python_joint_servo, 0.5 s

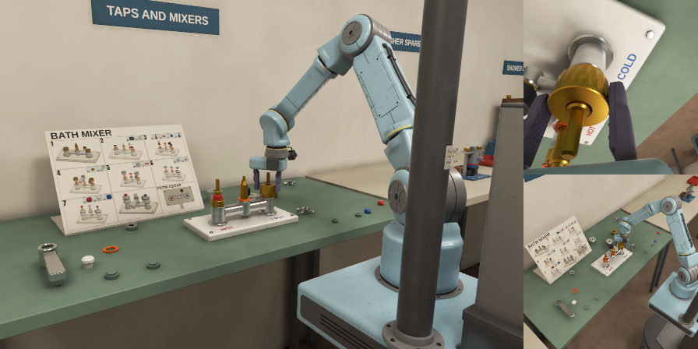R joints 23 36 30 106 -38 52 -118, 555 -12 104, 0 0 -100, -82 -57 0, 55. Torso joints 532. Base. Camera -388 697 397, 80 -56 -21, -57 -82 1
arm.servo_j([0.393, 0.627, 0.518, 1.848, -0.670, 0.906, -2.058])
arm.gripper.move(0.055)
torso.move(0.532)
base.move(0.000, 0.000, 0.000)

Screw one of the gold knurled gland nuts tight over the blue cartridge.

arm.servo_j([0.397, 0.629, 0.522, 1.846, -0.673, 0.908, -2.081])
arm.gripper.move(0.015)
